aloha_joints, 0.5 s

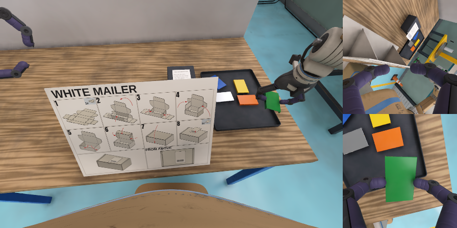R joints 114 49 -117 110 -72 0 -106, 412 -347 114, 18 -4 -98, -24 -97 -1, 43, tips 0 -30 130, 0 30 131. L joints 133 78 -100 115 -67 40 -77, 367 295 331, 27 -67 -69, 62 -43 66, 32, tips 0 25 130, 0 -24 130. Torso joints 480. Base. Head 0 57. Camera 92 0 536, 54 0 -84, 0 -100 0
[2.328, 1.366, -1.749, 1.999, -1.164, 0.692, -1.343, 0.26, 0.000, 0.025, 0.130, 0.000, -0.024, 0.130, 1.983, 0.851, -2.048, 1.926, -1.254, 0.000, -1.857, 0.34, 0.000, -0.030, 0.130, 0.000, 0.030, 0.131, 0.480, 0.000, 0.000, 0.000, 0.001, 1.002]

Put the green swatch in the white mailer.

[2.327, 1.367, -1.749, 2.000, -1.164, 0.691, -1.342, 0.26, 0.000, 0.025, 0.130, 0.000, -0.024, 0.130, 2.293, 0.665, -2.062, 2.034, -1.264, 0.284, -1.747, 0.23, 0.000, -0.025, 0.129, 0.000, 0.021, 0.128, 0.481, 0.000, 0.000, 0.000, 0.002, 1.001]
